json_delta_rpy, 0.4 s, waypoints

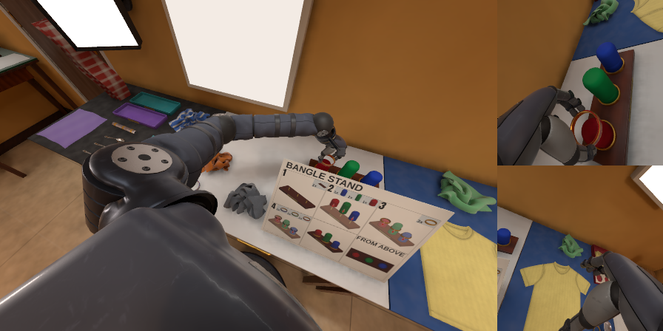R 503 -346 1182, 0 0 -100, 100 0 0, 96, tips 15 -12 123, 21 106 124, 4 106 125, -13 107 122, -28 104 102. L 630 111 888, 0 0 -100, -87 48 0, 54, tips 15 -11 124, 24 -80 125, 6 -80 125, -10 -43 56, -22 -41 51. Base. Head 45 55. Camera 101 51 1433, 41 40 -82, 71 -71 0

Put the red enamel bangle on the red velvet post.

{"right": {"position": {"x": 0.0, "y": 0.2, "z": 0.1}}, "left": {"position": {"x": 0.4, "y": -0.2, "z": -10.0}, "rotation": {"roll": 0.0, "pitch": 0.0, "yaw": 0.5}, "grip": 0.41, "thumb": {"thumb_x": 0.3, "thumb_y": -18.1, "thumb_z": -2.0}, "index": {"index_x": -0.8, "index_y": 8.9, "index_z": -1.0}, "middle": {"middle_x": 0.6, "middle_y": 10.1, "middle_z": -2.3}, "ring": {"ring_x": -0.2, "ring_y": -0.3, "ring_z": -0.2}, "little": {"little_x": 0.4, "little_y": 0.0, "little_z": 0.0}}, "head": {"pan": -0.1, "tilt": 0.0}}
